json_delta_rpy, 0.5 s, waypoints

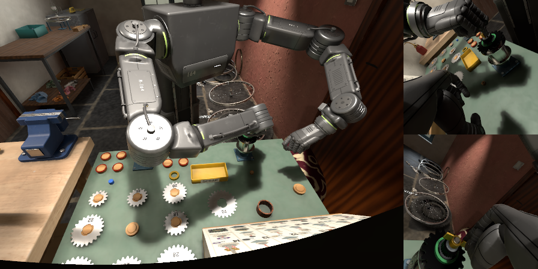R 318 88 953, -18 20 -96, -38 89 26, 0, tips 18 37 68, 15 41 105, 5 36 62, -8 34 56, -19 33 50. L 468 132 929, 0 0 -100, 50 87 0, 19, tips 14 -18 91, 14 -61 92, 5 -36 62, -9 -33 55, -18 -33 50. Base. Camera 637 -395 1404, -60 44 -66, 59 80 0

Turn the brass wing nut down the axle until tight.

{"right": {"position": {"x": -6.7, "y": -31.0, "z": -0.4}, "rotation": {"roll": -0.1, "pitch": 0.0, "yaw": -0.1}, "thumb": {"thumb_x": -0.1, "thumb_y": -0.1, "thumb_z": -0.1}, "index": {"index_x": -0.2, "index_y": -2.0, "index_z": -0.4}, "middle": {"middle_x": 0.0, "middle_y": 0.0, "middle_z": -0.1}, "ring": {"ring_x": 0.0, "ring_y": 0.0, "ring_z": -0.1}, "little": {"little_x": 0.3, "little_y": 0.1, "little_z": -0.2}}, "left": {"position": {"x": 0.3, "y": 0.1, "z": -0.2}, "rotation": {"roll": 0.1, "pitch": 0.0, "yaw": 0.0}, "thumb": {"thumb_x": 0.0, "thumb_y": 0.1, "thumb_z": 0.0}, "index": {"index_x": 0.0, "index_y": 0.4, "index_z": 0.0}, "middle": {"middle_x": 0.0, "middle_y": 0.1, "middle_z": -0.1}, "ring": {"ring_x": 0.0, "ring_y": -0.2, "ring_z": -0.3}, "little": {"little_x": -0.3, "little_y": -0.5, "little_z": -0.6}}, "base": {"forward": 0.1, "left": 0.0, "turn_left": 0.0}}
